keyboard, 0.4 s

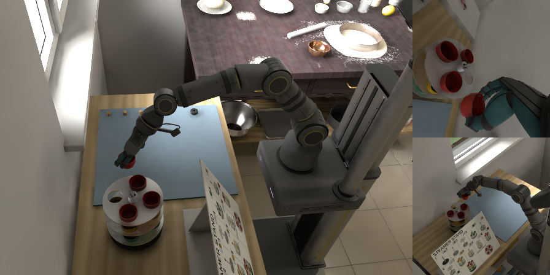R -170 862 728, -36 91 21, -48 1 -88, 45, tips 13 10 104, 18 68 105, 3 68 105. Base. Camera 1095, 5 72 69, 100 -8 0

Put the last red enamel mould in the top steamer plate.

> a19 f12 s56 x15
